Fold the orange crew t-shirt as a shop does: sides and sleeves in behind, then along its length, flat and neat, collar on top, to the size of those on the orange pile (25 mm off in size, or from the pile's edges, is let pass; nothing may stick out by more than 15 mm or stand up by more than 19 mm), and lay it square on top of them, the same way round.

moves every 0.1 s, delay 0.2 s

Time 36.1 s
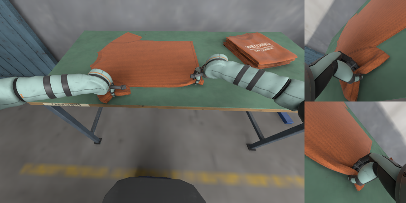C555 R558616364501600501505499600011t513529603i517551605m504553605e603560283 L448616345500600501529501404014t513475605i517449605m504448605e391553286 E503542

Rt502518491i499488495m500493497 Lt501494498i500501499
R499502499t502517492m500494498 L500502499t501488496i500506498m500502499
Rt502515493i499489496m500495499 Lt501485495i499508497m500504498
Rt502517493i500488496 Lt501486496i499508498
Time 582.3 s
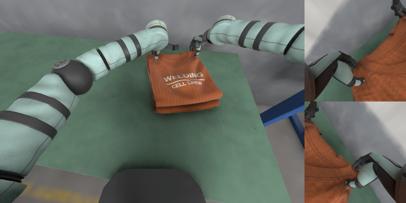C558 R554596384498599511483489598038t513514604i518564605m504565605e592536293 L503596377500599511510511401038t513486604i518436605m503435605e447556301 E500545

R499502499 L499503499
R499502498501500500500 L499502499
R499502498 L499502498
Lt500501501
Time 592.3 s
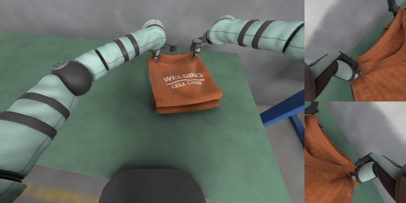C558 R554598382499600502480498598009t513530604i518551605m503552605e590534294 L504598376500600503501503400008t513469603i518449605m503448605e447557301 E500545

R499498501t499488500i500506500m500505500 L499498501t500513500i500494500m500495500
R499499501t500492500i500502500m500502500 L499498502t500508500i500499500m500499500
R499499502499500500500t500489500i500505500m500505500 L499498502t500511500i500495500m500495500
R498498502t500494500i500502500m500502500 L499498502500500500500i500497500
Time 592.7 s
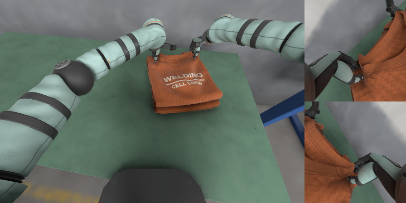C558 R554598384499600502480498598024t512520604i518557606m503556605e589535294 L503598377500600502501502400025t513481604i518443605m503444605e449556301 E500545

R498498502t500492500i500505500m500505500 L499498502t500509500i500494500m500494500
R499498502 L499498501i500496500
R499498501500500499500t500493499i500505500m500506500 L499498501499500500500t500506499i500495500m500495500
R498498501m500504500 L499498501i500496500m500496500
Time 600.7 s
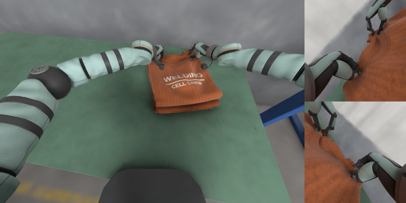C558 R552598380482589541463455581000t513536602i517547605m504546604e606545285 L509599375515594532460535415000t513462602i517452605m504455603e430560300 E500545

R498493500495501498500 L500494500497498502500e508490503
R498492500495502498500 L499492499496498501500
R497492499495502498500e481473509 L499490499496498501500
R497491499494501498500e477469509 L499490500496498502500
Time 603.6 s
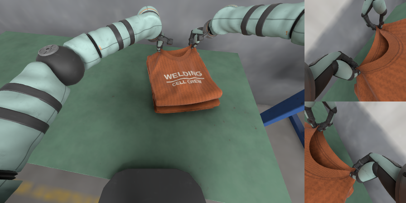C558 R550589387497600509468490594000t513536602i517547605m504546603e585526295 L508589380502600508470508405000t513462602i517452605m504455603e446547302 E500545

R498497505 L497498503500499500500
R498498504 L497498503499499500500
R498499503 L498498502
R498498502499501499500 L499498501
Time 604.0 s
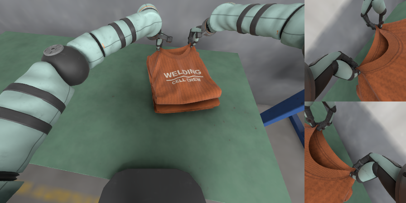C558 R550589390497600508469492595000t513536602i517547605m504546603e582529296 L508589383502600507471507405000t513462602i517452605m504455603e450547302 E500545

R498497501 L499498500499499501500
L498498500
hold
hold
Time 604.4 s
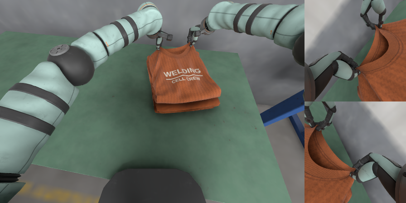C558 R549589391498600507470493595000t513536602i517547605m504546603e580530297 L507589384501600505472505404000t513462602i517452605m504455603e453546301 E500545

hold
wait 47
R499499499
L498499498
R499499500 L498499499
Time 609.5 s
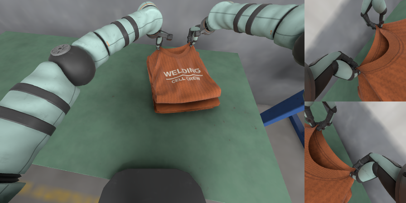C558 R549589391498600507470493595000t513536602i517547605m504546603e580530297 L507589384501600505472505404000t513462602i517452605m504455603e453546301 E500545

R499499501 L498499500501499499500
R499500501 L498500500
R498500502501500500500 L497500501
R498500502 L497500501501500500500
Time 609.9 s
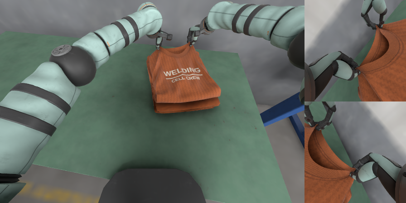C558 R549589392498600507470493595000t513536602i517547605m504546603e579532298 L507589385502600506473506404000t513462602i517452605m504455603e453547301 E500545

R498500502 L496500501
R498500503 L496501502501499500500
R498501503501500501500 L497501502501499499500
R499501503 L497500501
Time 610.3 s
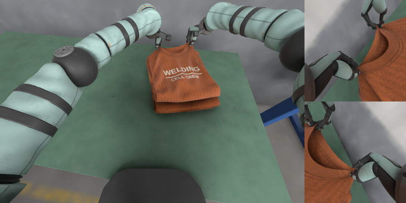C558 R548590395498600508470492595000t513536602i517547605m504546603e576534299 L506590387502600507473507404000t513462602i517452605m504455603e455547301 E500545

R499500502 L497500501501499500500
R498500502 L497500501
R499500502 L496500500501500500500
R498500501501500500500 L497500499501500499500
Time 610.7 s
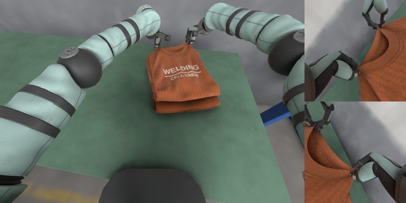C558 R548591397497600508470491595000t513536602i517547605m504546603e574538300 L506591389502600508474508404000t513462602i517452605m504455603e458548300 E500545

R498499500 L497500499501499499500
R499499499 L498499498501499500500
R499499498501500500500 L498498498
L498498497501500500500
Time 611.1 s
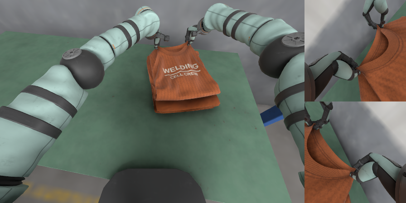C558 R548592398497600509470491595000t513536602i517547605m504546603e571540300 L505592390503600509475510404000t513462602i517452605m504455603e459548300 E500545

hold
hold
hold
hold
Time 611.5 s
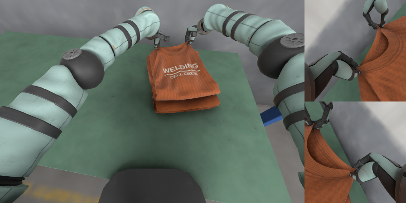C558 R548592398497599509470490595000t513536602i517547605m504546603e571540300 L505592390503599510475510404000t513462602i517452605m504455603e458548300 E500545

hold
R500497496
hold
R499498496
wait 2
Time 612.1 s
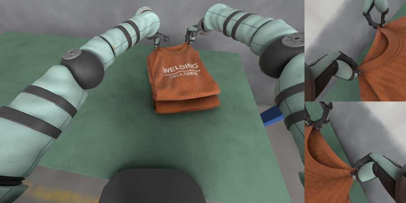C558 R548592398497599509470490595000t513536602i517547605m504546603e572540300 L505592390503599510475510404000t513462602i517452605m504455603e458548300 E500545

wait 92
R499499496 L498499496
R499500496 L497500496500499500500
R500500497 L496501496500498500500
R500501497 L496502495
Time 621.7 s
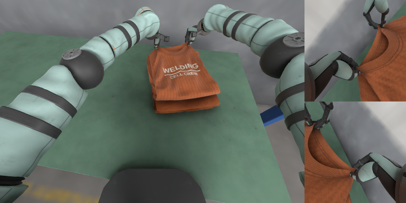C558 R548592398497599509470490595000t513536602i517547605m504546603e572540300 L505592390502599510476510403000t513462602i517452605m504455603e458548300 E500545

R500502496 L496502495500499500500
R500502496501500499500 L496502495
R500501496 L496502496500498499500
R499500496
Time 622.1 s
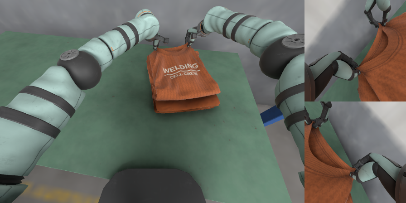C558 R549594398497599510470490595000t513536602i517547605m504546603e573540300 L504594389502600510477510403000t513462602i517452605m504455603e455549301 E500545

R499499498t501506498i500493497m499500500 L498499497501499500500t501495498i500508497m500499500
Rt500498501i500500499m500503501 Lt500503501i500502499m500496501
R499497499501500500500t500491502i500505500m500506502 L499498499501500500500t500511502i500496500m500492502
R498497500 L500497500i500497500m500495502
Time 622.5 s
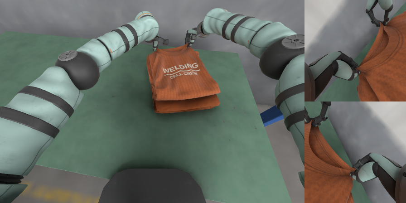C558 R549595398497599510470489595000t513535603i517547605m503547604e572541300 L503595389502599511479511403000t512463602i518452605m504454603e454550301 E500545

R498497500501500501500t500487502i500508501m500508501 L500496500501500500500t501514502i500492501m500493501
R498497500t500495500i500503500m500503500 L499497501t500506501i500495501m500498501
R498496500502500500500t500494500i500505500m500505500 L499497501501500499500t500506500i500491500m500494500
R498497500t500499500i500501500m500501500 L499497500502500499500t500501500i500497500m500498500
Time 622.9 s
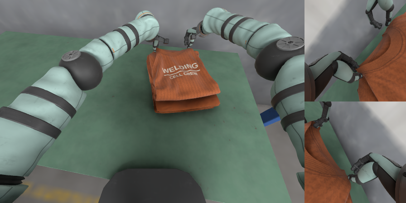C558 R548594399496599511470488595018t513524605i517554605m504554605e570542301 L504594391502599511479512403017t513476605i518446605m504447605e458549300 E500545

R498497499501500500500t500495500i500505500m500505500 L499496498t500505500i500495500m500494500
R498497498 L499497497i500498500
R499497497501500500500
hold
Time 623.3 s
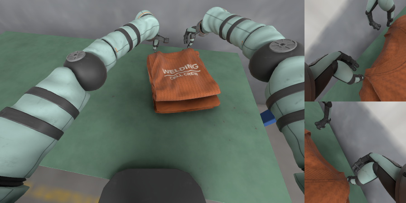C558 R548594401496599513470487594025t513521604i517558605m504558605e568544301 L504594392503599513479513403026t513479605i518441605m504442606e460549299 E500545

hold
Rt500499500i500501500m500501500
R499496495 L498496496
R499493495500501500500t500499500i500501500 L498493495501499500500t500501500i500499500m500499500
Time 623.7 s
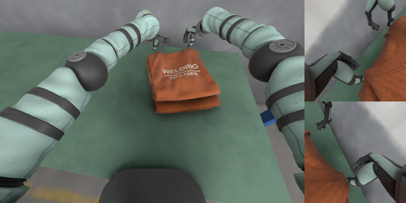C558 R548594401496599513470486594028t513519604i517559605m504560605e568544301 L504594392503599513479513403028t512481605i518440605m504440606e460549299 E500545

R499489494 L498490494
R499487494500501500500t500499500i500501500m500501500 L498488493500499500500
R500485493500501500500 L497485493t500501500
R500484492500502500500t500499500i500501500m500501500 L497484493500499500500t500501500i500499500m500499500
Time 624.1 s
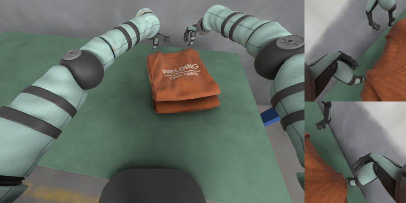C558 R548590400496599513471486595030t512518604i517560605m504560605e571540301 L504590392503599514480514403030t512482605i518439605m504439606e457548300 E500545

R500484492 L498485492
R500486492t500498500i500501500m500501500e502489498 L498487491500498499500t500502500i500499500m500499500
R500487490500501500500 L498488490499497500500i500499500
R501487487499502499500i500502500m500501500 L498488487499497500500i500499500m500499500e493491501
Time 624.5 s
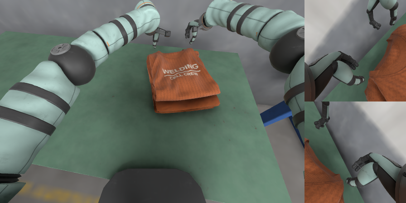C558 R548585398496599513473486595031t512517604i517561605m504561605e575533299 L504585389503599514482514403031t512483605i518439605m504439606e452545301 E500545

R502487482499502499500i500501500m500501500 L500488482499496500500i500499500
R502487478499502500500t500499500i500501500m500501500 L500487478499496500500t500501500i500499500m500498500
R503488475499502500500i500501500m500501500 L500487476499496500500i500499500
R504488473499502500500t500499500m500501500 L500488474499496500500t501502500i500499500
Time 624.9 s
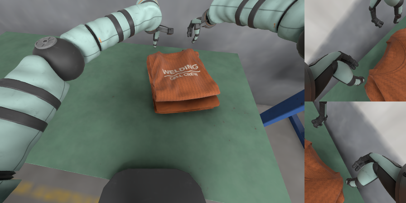C558 R549580392497599513476487596034t512516604i517563605m504563605e580523295 L504581383502599513488513402034t512484605i518437605m504437606e446542302 E500545

R504488471499502500500m500501500 L501489472498496500500i500499500
R504489471498502499500t501498500i500501500m500501500 L501489472498496500500i500499500m500499500
R504489472498502499500m500501500 L501489473499497500500t500501500i500499500
R504490474i500502500m500501500e514490487 L501490475499497500500t500501500i500499500
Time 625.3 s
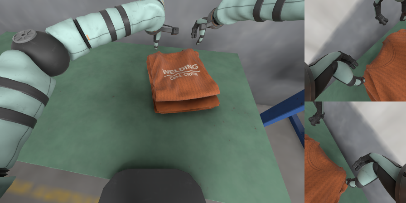C558 R551576380498599511479488597036t512515604i518563605m504564605e587512288 L504576372501599511494511401037t513485605i518436605m504436606e439538302 E500545

R503492477499502500500t500499500i500501500m500501500 L501492478498496500500i500499500
R502493481498502500500t500499500i500501500m500501500 L501493482498496500500t500501500i500499500m500499500
R501494486498502500500i500501500m500501500e506498495 L501494486498496500500i500499500
R500496490499502499500 L500496490499496500500
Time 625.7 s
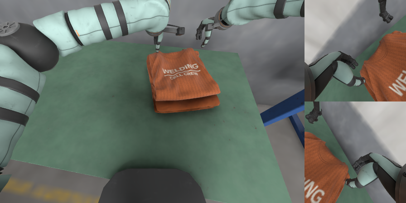C558 R553572371498599510482490598039t513514604i518565605m503565605e592506282 L505572362501599510499510401038t513486605i518435605m504435606e436535302 E500545

hold
R499498498
hold
hold
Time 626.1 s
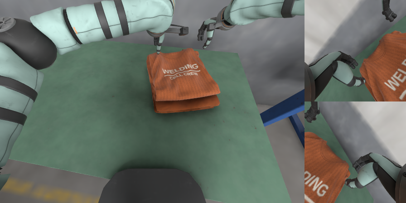C558 R553572368499600509483491598040t513513604i518566605m503565605e594505281 L505572360500600509503509400039t513486605i518435605m504435606e437534302 E500545

hold
hold
L499498498
R499498500
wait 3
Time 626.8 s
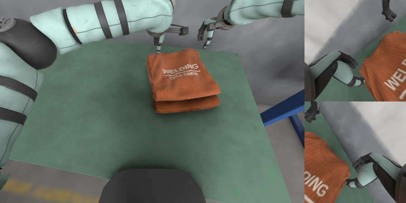C558 R553572369499600509483491598040t513513604i518566605m503565605e593505281 L505572360500600509503509400039t513486605i518435605m504435606e437534302 E500545

R499499495 L500499496
R500500491501499501500e508505498 L500500492
R502501486e514507495 L501500486501500500500
R503502480501500500500e514504492 L503501481
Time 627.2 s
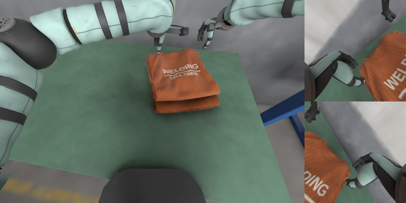C558 R554572367499600509483490598040t513513604i518566605m503565605e595506280 L505572359500600509503509400039t513486605i518435605m504435606e437534302 E500545

R503503475501500500500e513500489 L503503476501500501500
R504503472501499500500e515499486 L503504473502500500500
R504503469501499500500e517500484 L504504470
R505505466501500500500e520505483 L505505467501500500500
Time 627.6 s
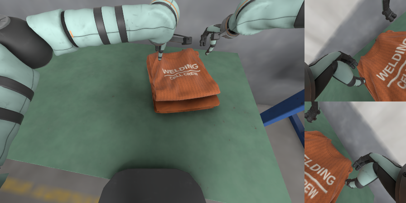C558 R555574358498599511482488598040t513513604i518566605m503565605e602506274 L507574349500599512503512401039t513486605i518435605m504435606e434533301 E500545

R505506464501500501500 L506506466
R505507464501499501500 L506506466500500501500
R506507465 L505506466501500501500
R505507466500499500500 L505506467
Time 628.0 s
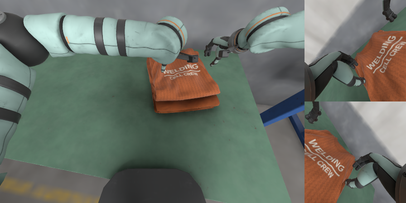C558 R558577343497599514482486597040t513513604i518566605m503565605e612509265 L510577335500599513503513401039t513486605i518435605m504435606e435531301 E500545

R504508467 L504508469500500500500
R504508470501500500500 L504508471501500500500
R503507475 L503507475
R503507479501499500500 L503507479
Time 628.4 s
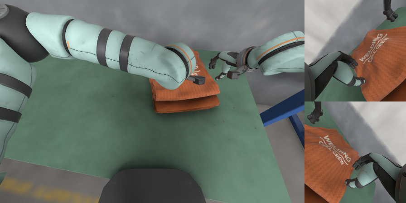C558 R560581329497599515481484597040t513513604i518566605m503565605e620513256 L512581322500599516502516401039t513486605i518435605m504435606e439528301 E500545

R502508484 L502507485501500500500
R501508489 L501507490
R499508494501500500500 L500508494
R499508497 L499509497501500500500
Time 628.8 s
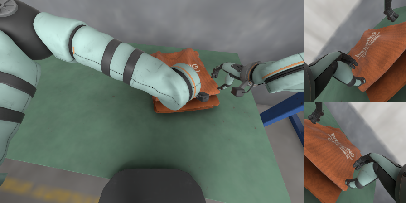C558 R561586322497599517480483597040t513513604i518566605m503565605e623516252 L513585315499599517502517401039t513486605i518435605m504435606e443527301 E500545

R499509499 L499510498
R499510499 L499510498
R499512498501500501500e497501508 L499511499501500500500
R500512498e498502507 L499512499
